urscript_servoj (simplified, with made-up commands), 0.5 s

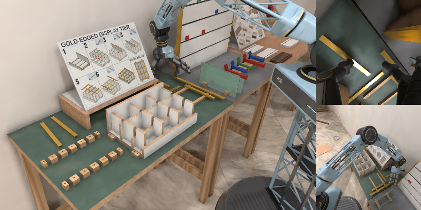R joints 30 65 -35 82 32 52 116, 504 -594 49, -17 3 -98, -98 13 18, 82, tips 0 -55 176, 30 125 156, 0 50 178, -30 124 157. Torso joints 587. Base. Camera 794 798 768, -15 -82 -55, -99 15 3
servoj([0.5166, 1.1273, -0.6038, 1.4242, 0.5525, 0.9024, 2.0308])
rq_move(118)
set_thumb([0.000, -0.055, 0.176])
set_index([0.030, 0.125, 0.156])
set_middle([0.000, 0.050, 0.178])
set_ring([-0.030, 0.124, 0.157])
set_torso([0.587])
set_base([0.000, 0.000, 0.0000])

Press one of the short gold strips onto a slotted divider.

servoj([0.5142, 1.1189, -0.6086, 1.4255, 0.5479, 0.9120, 2.0319])
rq_move(120)
set_thumb([0.000, -0.053, 0.176])
set_index([0.030, 0.124, 0.156])
set_base([0.000, 0.000, -0.0001])
